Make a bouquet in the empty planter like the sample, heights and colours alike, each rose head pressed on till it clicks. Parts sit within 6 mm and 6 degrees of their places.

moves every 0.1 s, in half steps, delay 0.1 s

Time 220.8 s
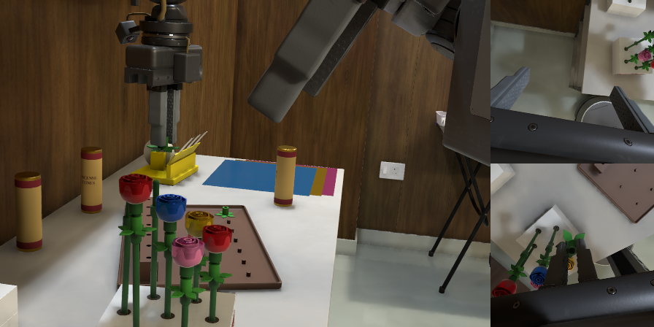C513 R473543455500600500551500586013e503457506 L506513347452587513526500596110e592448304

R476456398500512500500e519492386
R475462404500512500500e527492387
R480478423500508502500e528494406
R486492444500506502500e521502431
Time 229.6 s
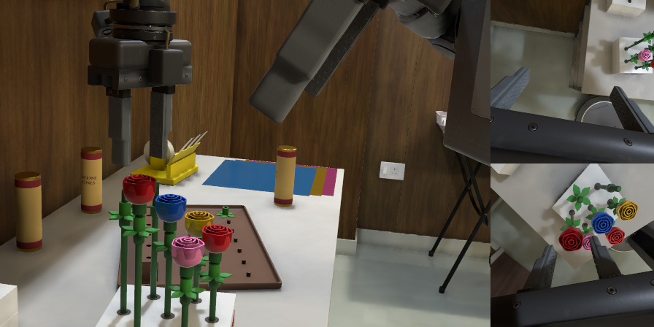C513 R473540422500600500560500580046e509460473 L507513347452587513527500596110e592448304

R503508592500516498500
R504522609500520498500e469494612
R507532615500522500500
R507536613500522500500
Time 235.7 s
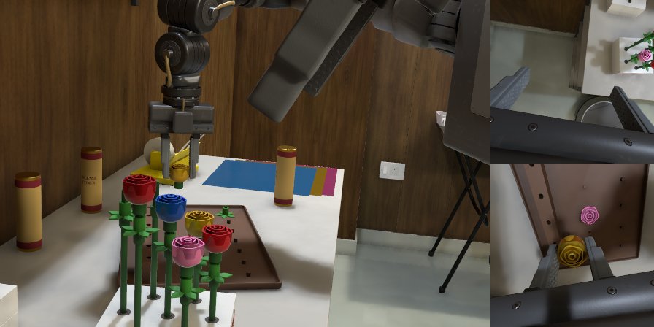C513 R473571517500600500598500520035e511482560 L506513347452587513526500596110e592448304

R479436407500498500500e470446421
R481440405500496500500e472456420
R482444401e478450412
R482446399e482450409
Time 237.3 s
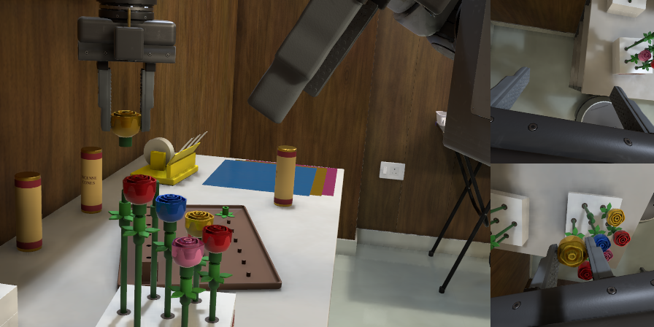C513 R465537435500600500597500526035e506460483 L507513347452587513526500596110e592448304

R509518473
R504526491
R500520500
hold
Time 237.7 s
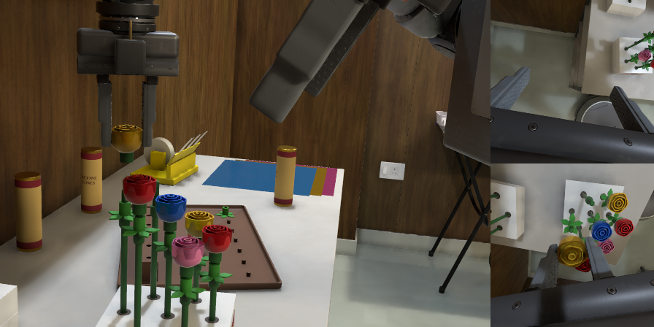C513 R467541432500600500597500526035e506462480 L506513347452587513527500596110e592448304

hold
hold
hold
R500502502
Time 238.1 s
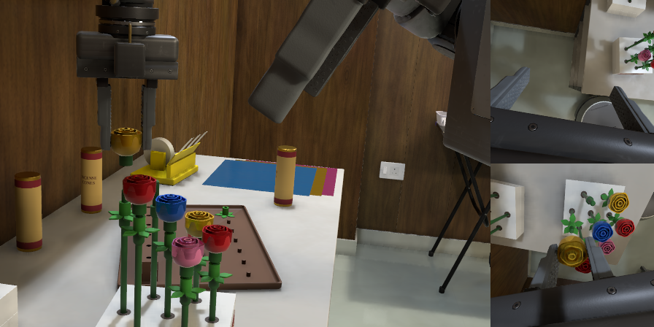C513 R467541431500600500597500526035e506462480 L507513347452587513527500596110e592448304

R500508502
R500510502
R500512502e500500502
R500510500
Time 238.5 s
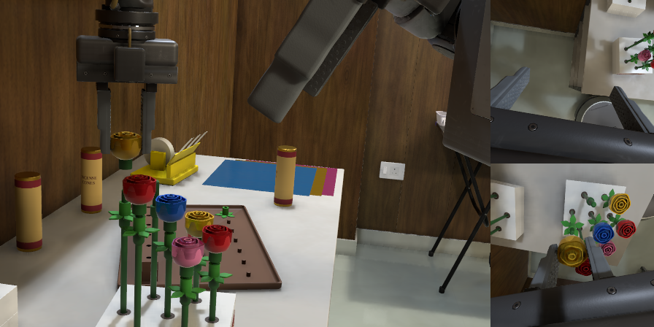C513 R466543432500600500597500526035e505463480 L506513347452587513527500596110e592448304

R502510500
R500510500
R500512502
R500512502
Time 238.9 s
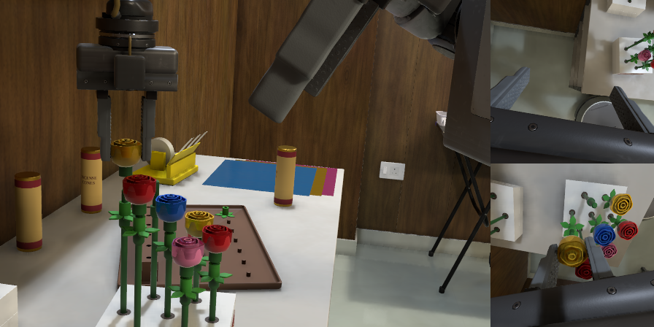C513 R466545432500600500597500526035e505464480 L507513347452587513527500596110e592448304

R500510502
R500510500
R500510500
R500510500
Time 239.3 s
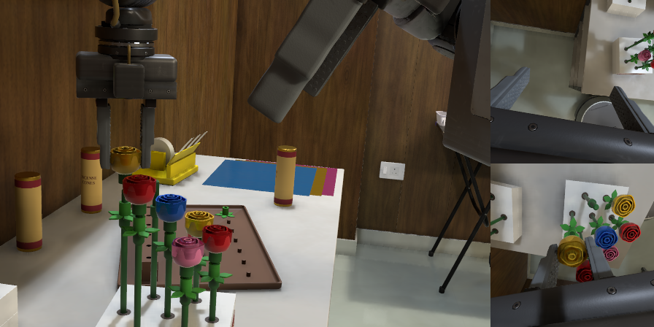C513 R466548432500600500597500526035e504465480 L506513347452587513527500596110e592448304

R500510500
R502512500
R502512500
R500510500
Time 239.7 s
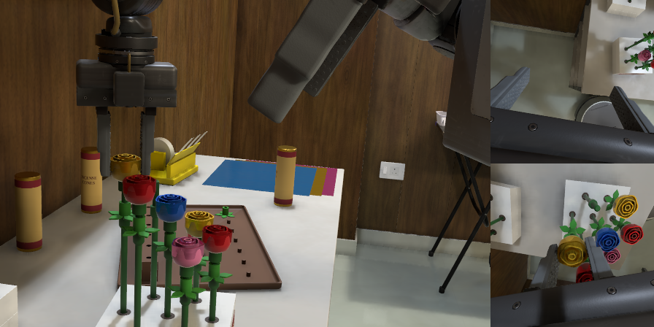C513 R466550432500600500597500526035e504466481 L506513347452587513527500596110e592448304

R500508500
R500510500
R500510500
R500512502
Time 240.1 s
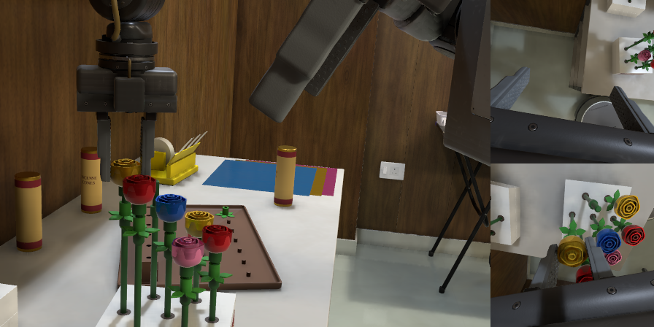C513 R466551432500600500597500526035e503467481 L507513347452587513527500596110e592448304

R500512502
R500514502
R500512500
R500512500
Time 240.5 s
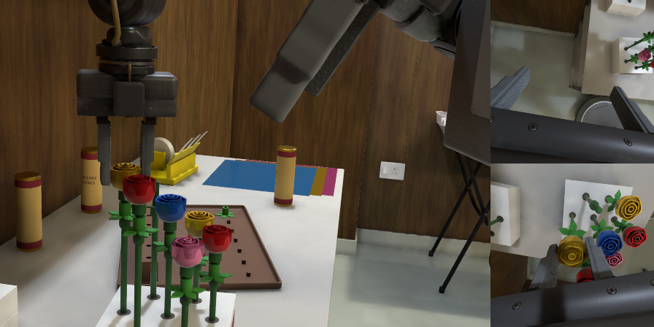C513 R466552432500600500597500526035e503468481 L507513347452587513527500596110e592448304

hold
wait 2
R500506502
R500502502
hold
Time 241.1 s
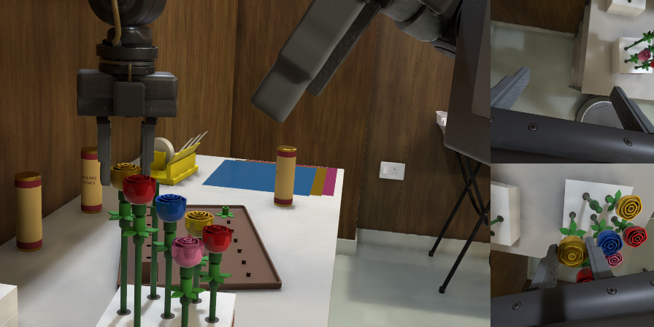C513 R466552432500600500597500526035e503468481 L507513347452587513527500596110e592448304

R500502500500500500511
hold
hold
hold
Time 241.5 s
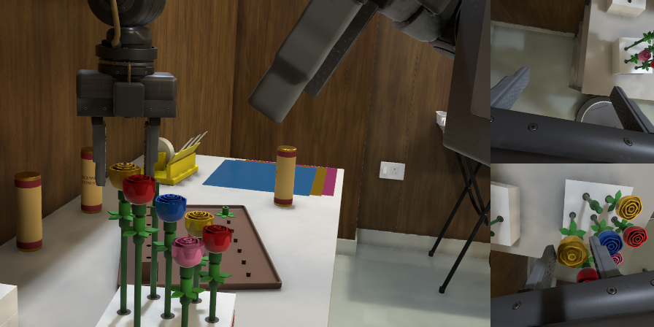C513 R466553432500600500597500526046e503468481 L506513347452587513527500596110e592448304

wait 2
R502474500
R502450502
R501442504500498500500
R503452515500496500500
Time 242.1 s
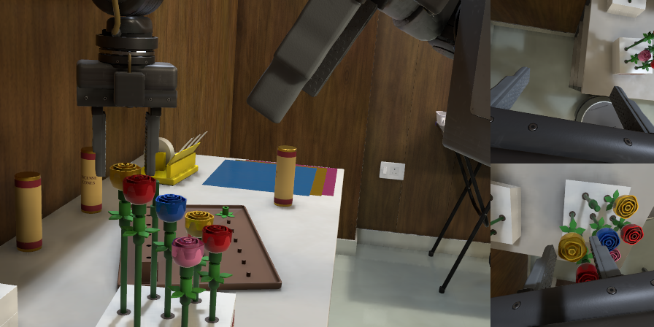C513 R466546432500600500597500526046e504464481 L506513347452587513527500596110e592448304

R506474542500490500500
R513496574500484500500
R516514601500480500500e486482607
R518520613500478498480
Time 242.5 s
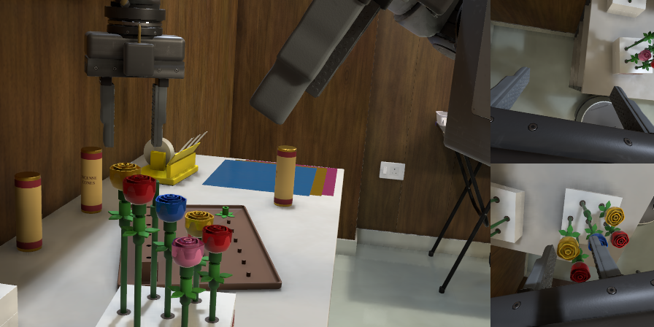C513 R468542442500600500594501534046e503459496 L507513346452587513527500596110e592448304

R521524618500478498500
R521528614500476500500
R521532614500476500500
R519532614500476498500e509506605
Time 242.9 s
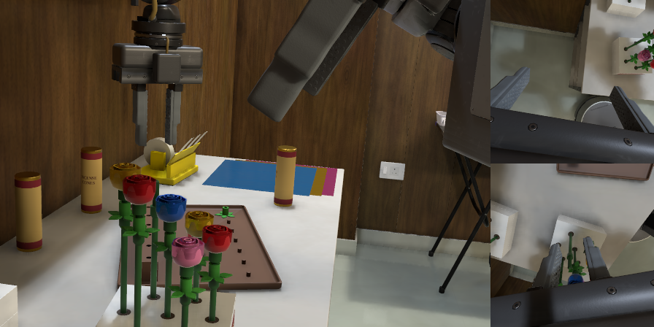C513 R473548465500600499587501549026e503460519 L507513347452587513527500596110e592448304

R519532615500476498500e516508601
R519534615502476500500e520512599
R521536614500476500500e524518598
R522534612500476500500e527522597
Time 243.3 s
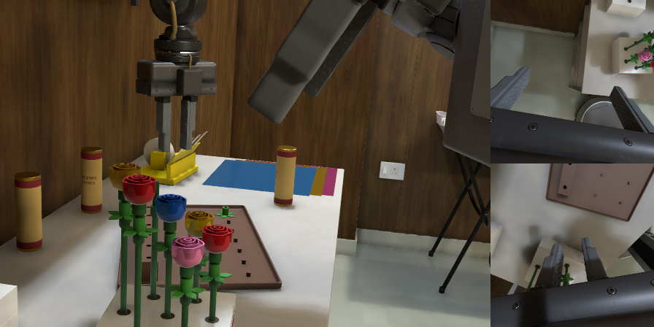C513 R477554488500600500578500563026e507462540 L506513347452587513527500596110e592448304

R520536612500476500500e528540601
R520538612502476500500e533546598
R519540614500476500500e540542591
R519538614500476500500
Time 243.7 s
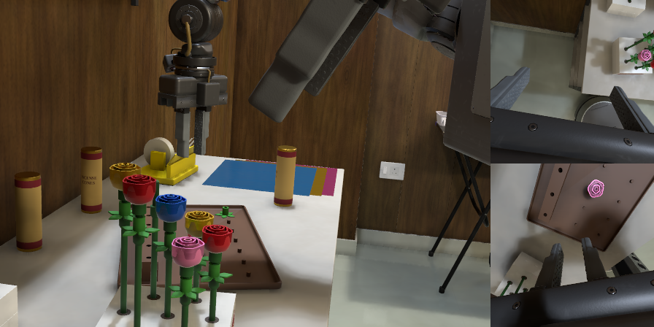C513 R481562511500600500566500575026e514470560 L506513347452587513527500596110e592448304

R518538609500476500500
R520540610502476500500
R520542612502476500500e555554575
R518542609500476500500
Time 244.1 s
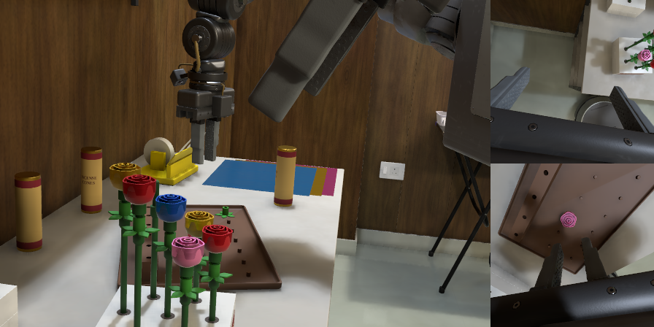C513 R486570533500600500552500585026e525478576 L507513347452587513527500596110e592448304

R518546609500476500500
R520548610502476500500e559552556
R520548610502476500500
R519550607500476500500
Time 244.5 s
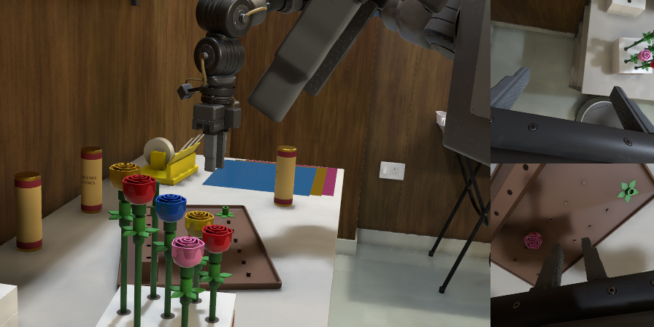C513 R490579555500600500537500593026e538489588 L506513347452587513527500596110e592448304

R517554603500476500500e550548536
R518558599502476500500e544546528
R515558584502478500500e531538520
R509554559500482502500e517528507
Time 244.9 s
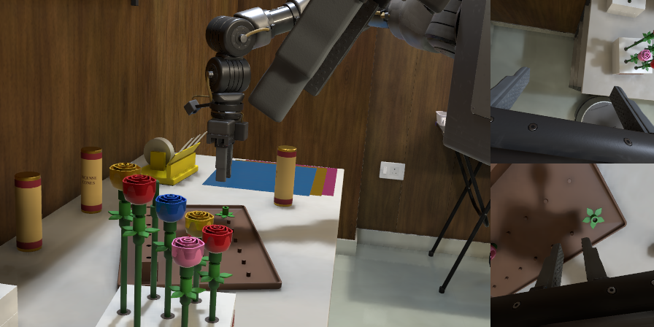C513 R493589573501600500524500597026e545496593 L506513347452587513527500596110e592448304

R505548529e504520503
R502540511502496500500
R500522500
R500508500
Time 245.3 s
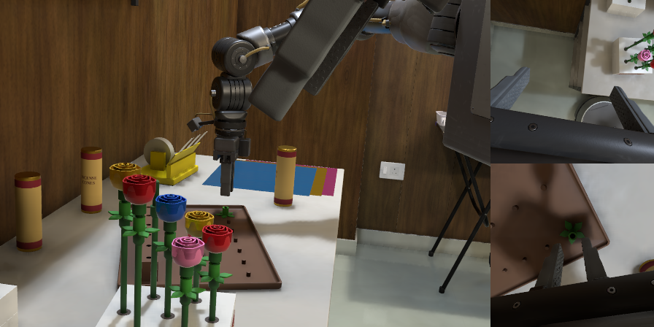C513 R495599582500600500515500599026e546500594 L507512347452587513527500596110e592448304

hold
hold
hold
R500522498
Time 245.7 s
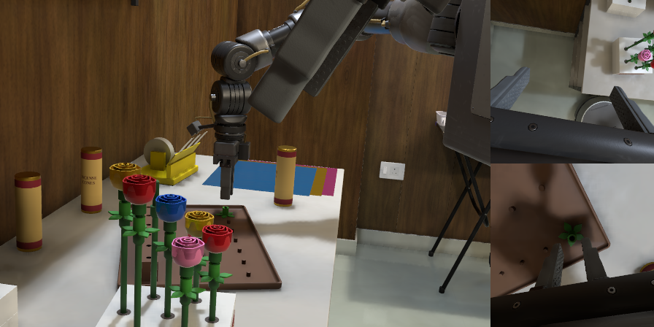C513 R495600582500600500515500599026e546501593 L507513347452587513527500596110e592448304

R500542498e491520494 Le500500500
R500548500
R500536502
R500518500
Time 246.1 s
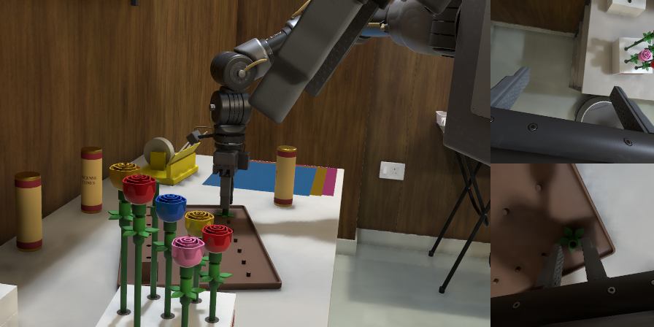C513 R495607582501600500515500599026e544504592 L506513347452587513527500596110e592448304

hold
hold
R500498500500500502484
hold
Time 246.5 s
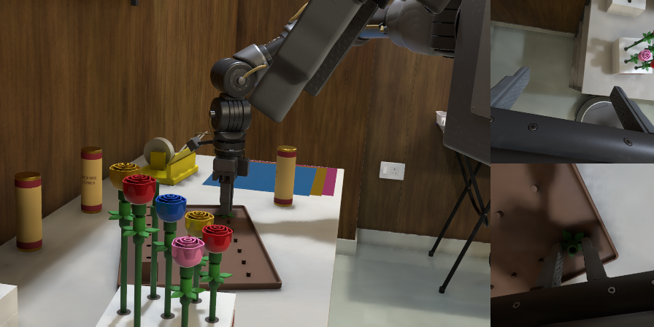C513 R495609581500600500515500599026e544504592 L507513347452587513527500596110e592448304

hold
hold
R500498500
R498484498500500500497
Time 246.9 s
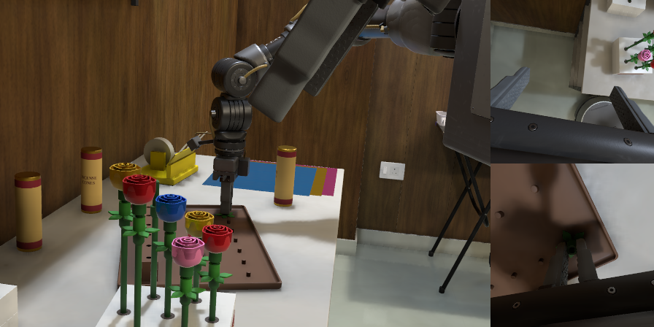C513 R495609582500600500515500599013e544504592 L506513347452587513527500596110e592448304

R498466491500498500497
R494450466500494500497
R493442442500490500497
R491440419500486498497
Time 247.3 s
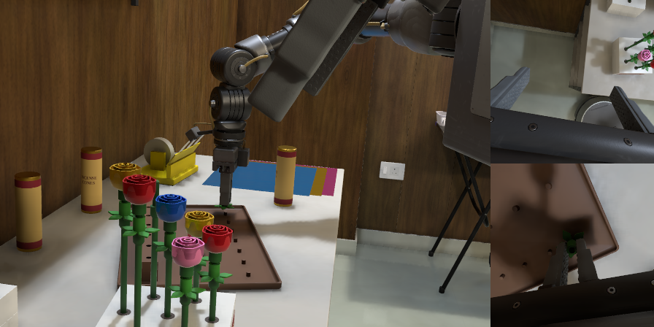C513 R494600576500600500512500599013e545502593 L507512347452587513527500596110e592448304

R487438406500486498497
R486438400500484500497
R486440400498484500497e455470469
R487442398498484500497e448462464
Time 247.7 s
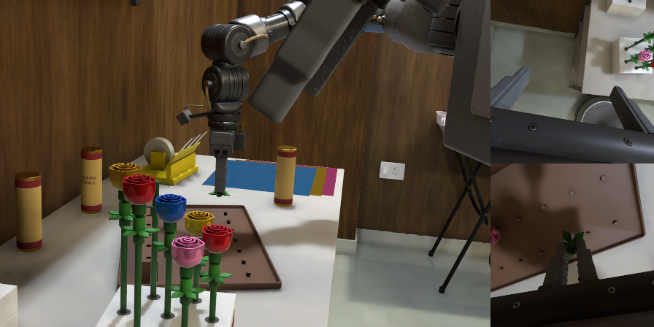C513 R491588556499600500501500600013e537498589 L506513347452587513526500596110e592448304

R487442398500484498497e441456456
R489444396500484498497e441452448
R487444396500486500497e442446442
R487444398500486500497e444446439
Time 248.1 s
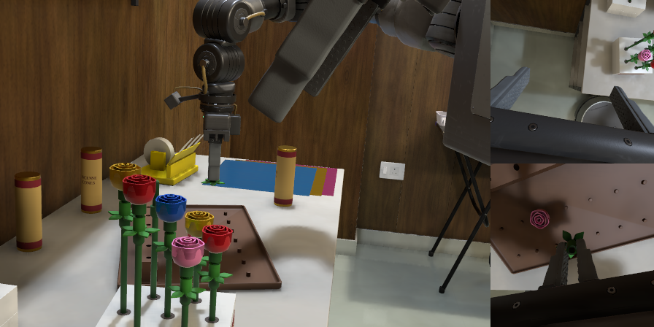C513 R488576536500600500490500600013e526488579 L506513347452587513526500596110e592448304

R487444396498484500497e445436427
R489448396498484498497e449438423
R487446396500484498497e452446420
R485446395500484500497e456456419
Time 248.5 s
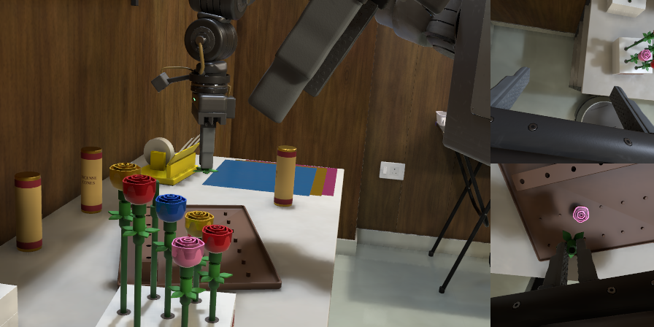C513 R485565515500600500479500598013e515476563 L507513347452587513526500596110e592448304

R485446393500484500497e461456415
R487448396498486500497e470446411
R487448394498486500497e477440404
R485448395500484500497e482448403
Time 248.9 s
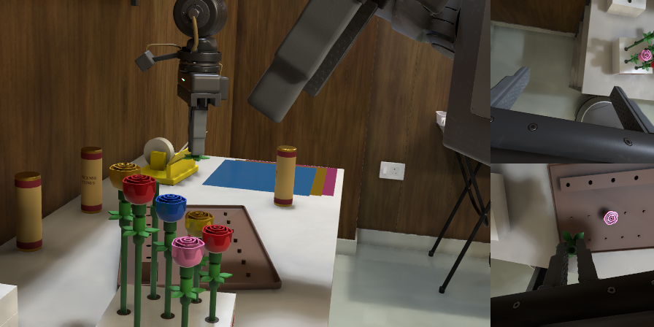C513 R482555493500600500469500595013e508465545 L506513347452587513526500596110e592448304

R485450395500484500497e483460403
R485452393500484500497
R485452393498484500497
R486454392498484500497
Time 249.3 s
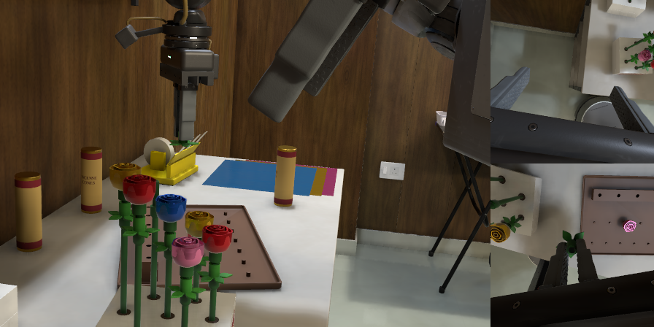C513 R479545472501600500458500591013e504458525 L506513347452587513526500596110e592448304

R486454392500486502497
R487460396500486502497e514466393
R488466402500486500497e521466396
R490478421500488500497e518480416
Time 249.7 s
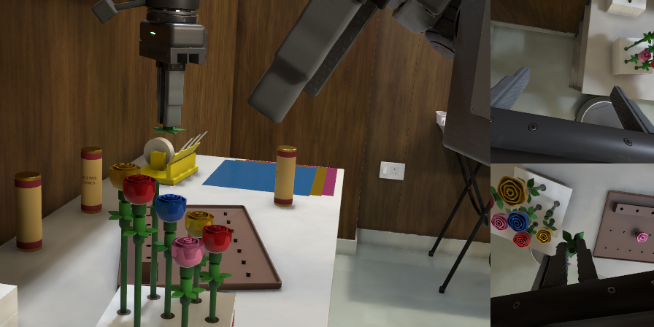C513 R475536451500600500449500586013e506452503 L506513347452587513526500596110e592448304

R494494444500492500497e509498443
R495514473498496502497
R498526491498498500497
R500522502500500500497
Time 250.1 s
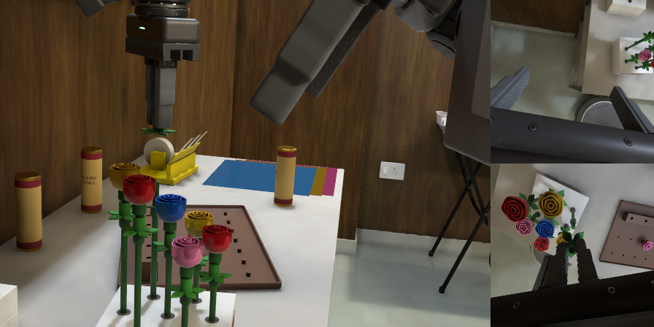C513 R475538443500600500446500584013e506453496 L507513347452587513527500596110e592448304

R500510502500500500497
R500500500500500502497
R500498500500500500497
R500498500500500500497
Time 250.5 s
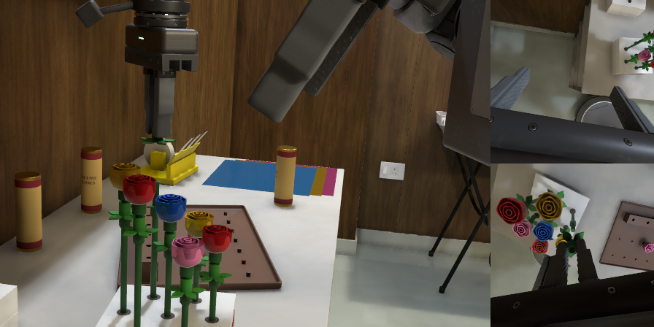C513 R474539443500600500446500584013e506454496 L507513347452587513527500596110e592448304

R500500502500500500497
R500500502500500500497
R500500502500500500497
R502500502500500500497
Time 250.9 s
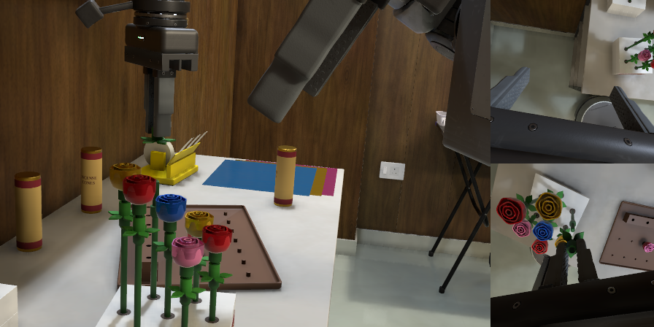C513 R474539443500600500446500584013e506454496 L506513347452587513527500596110e592448304

R502500502500500500497
R500500502500500500497
R500500502500500500497
R500500500500500500497
R500500500500500500497
R500510500500500500497
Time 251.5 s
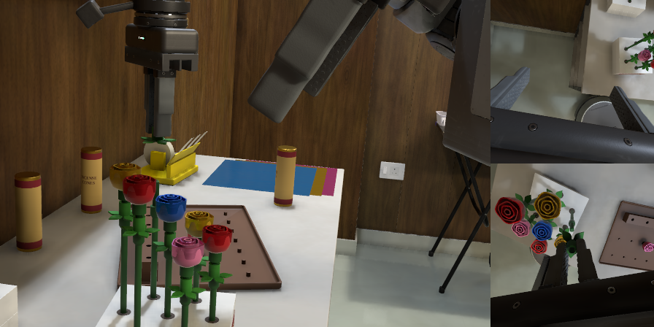C513 R474539444500600500446500584013e506454496 L506513347452587513527500596110e592448304

R502530500500500500497
R502546500500500500497
R500550500500500500497
R498540500500500500497
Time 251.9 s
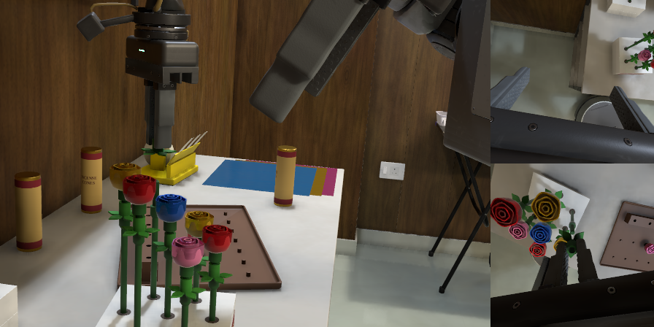C513 R475545444500600500446500584013e504458496 L507513347452587513527500596110e592448304

R500530500500500500497
R502520500500500500497
R502514500500500500497
R500510500500500500497
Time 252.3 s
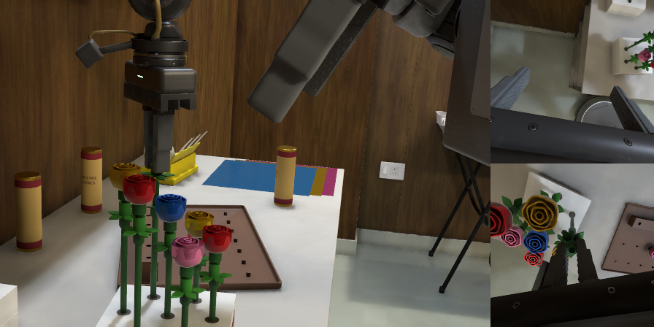C513 R474551444500600500446500584013e502462496 L506513347452587513527500596110e592448304

R500510500500500500497
R500512500500500500497
R500518500500500500497
R500524500498500502497
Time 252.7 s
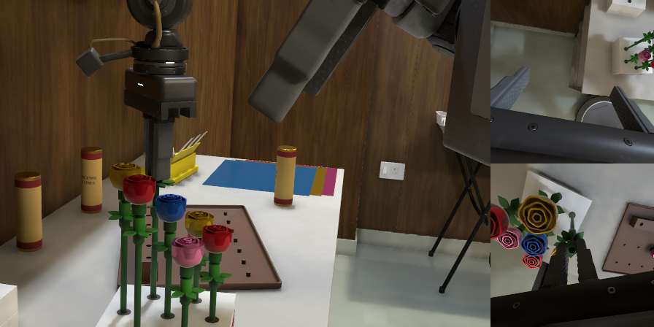C513 R474554444500600500446500584013e501463495 L506513347452587513527500596110e592448304

R500528500498500500497
R500526502500500500497
R500520502500500500497
R500514500500500500497
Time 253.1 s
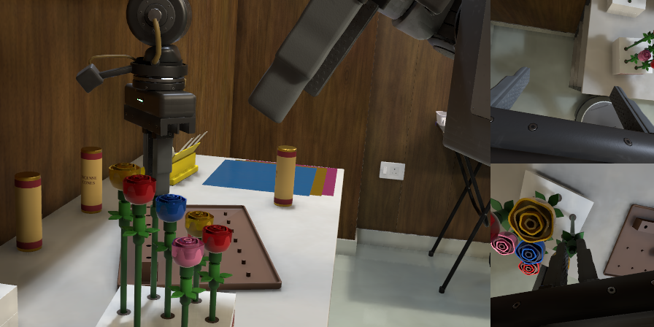C513 R474558444500600500446501584013e500466496 L506513347452587513527500596110e592448304

R500508500500500500497
R500504500500500500511
R500502500
hold
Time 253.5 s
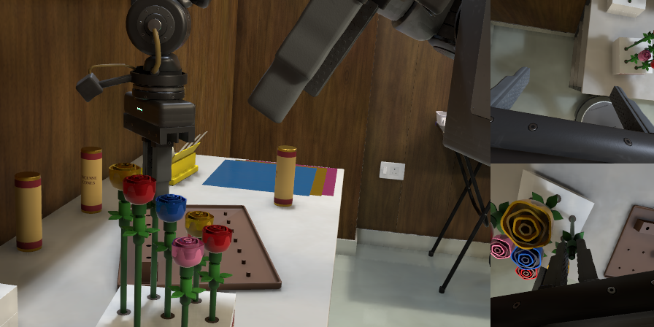C513 R474560444500600500446501584014e500468496 L507513347452587513527500596110e592448304

hold
hold
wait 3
R502500498
hold
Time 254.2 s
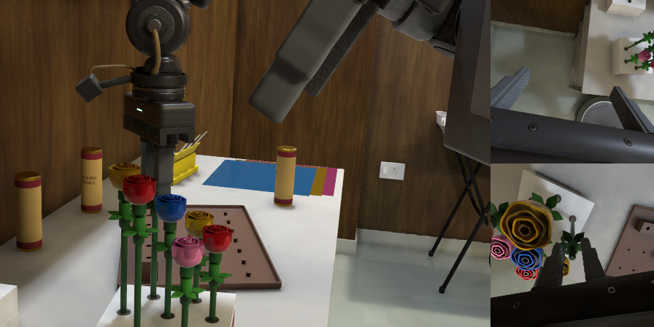C513 R474561443500600500446501584024e500468496 L507513347452587513527500596110e592448304

hold
hold
R500476500
R500454502
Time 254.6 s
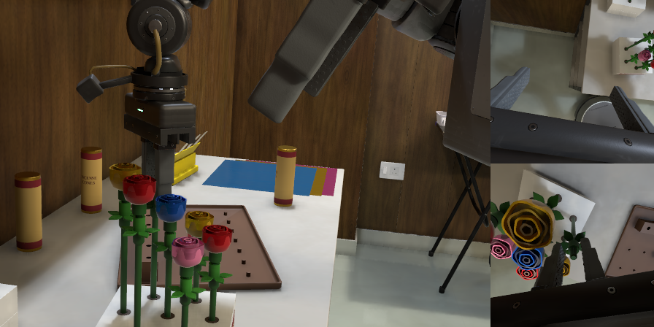C513 R474561443500600500446501584024e500468496 L506513347452587513527500596110e592448304

R502444502
R508454510
R518474532e508472534
R528498558500500500526
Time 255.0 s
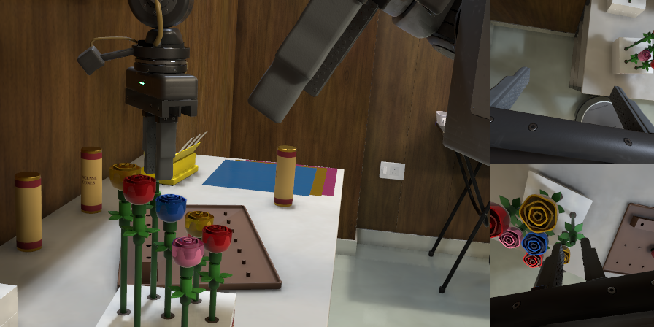C513 R475551444500600499446501584024e502460499 L507513347452587513527500596110e592448304

R533522585
R533534598500500500500
R529542605
R525544604
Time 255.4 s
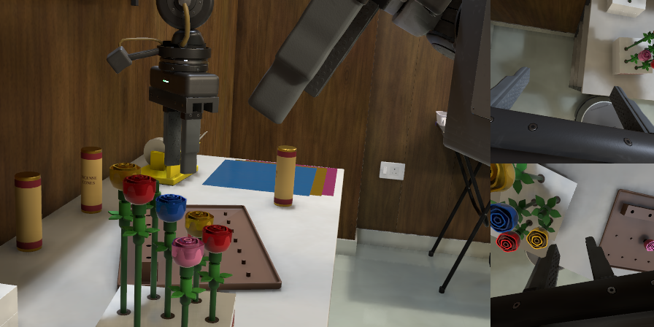C513 R481554459500600499446500584044e502461513 L506513347452587513527500596110e592448304

R519548603
R515550603e508526587
R511552602
R510552601e514544590
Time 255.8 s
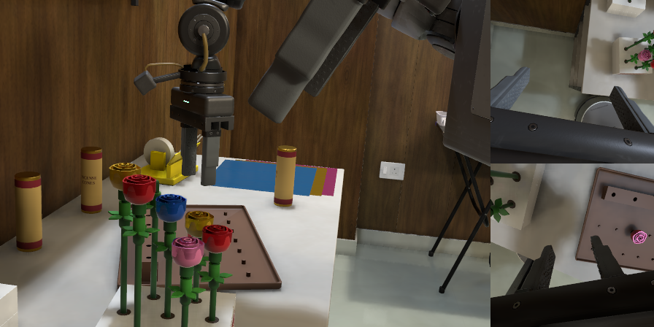C513 R486565482500600500446500584050e503467536 L506513347452587513527500596110e592448304

R506554601e516558590
R502556600500498500500e520562587
R497560601e527564586
R494560599e530562579
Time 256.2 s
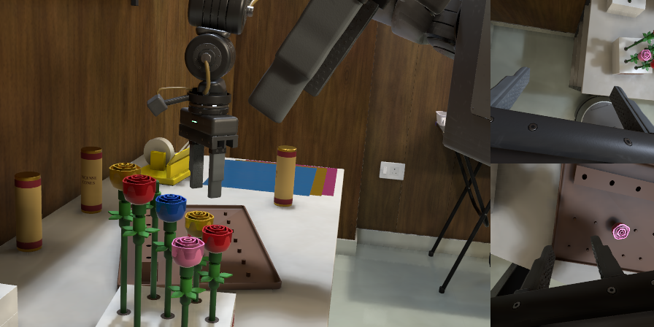C513 R487576502500600499445501584050e508480555 L506513347452587513527500596110e592448304

R489560594e530558567
R484560585e530558558
R483556568e521552539
R485550548
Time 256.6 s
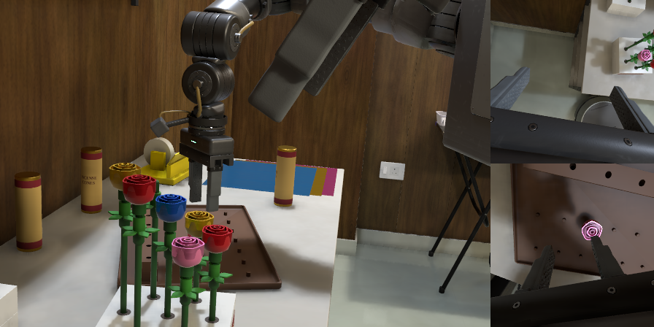C513 R485589521500600499445501584050e514491567 L507513347452587513527500596110e592448304

R490542522
R497536507
R500520498
hold
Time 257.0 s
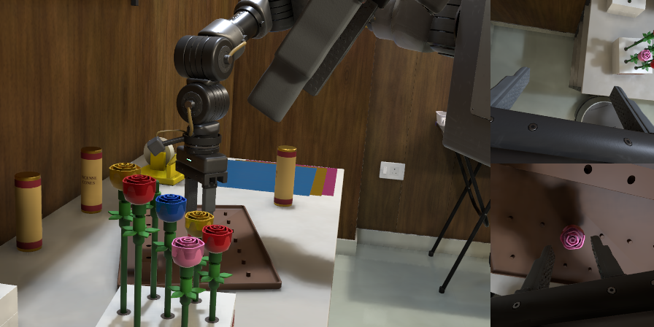C513 R483596525500600499445501584050e514495567 L506513347452587513527500596110e592448304

hold
hold
R500512502500494500500
R500524502500490500500e497518495
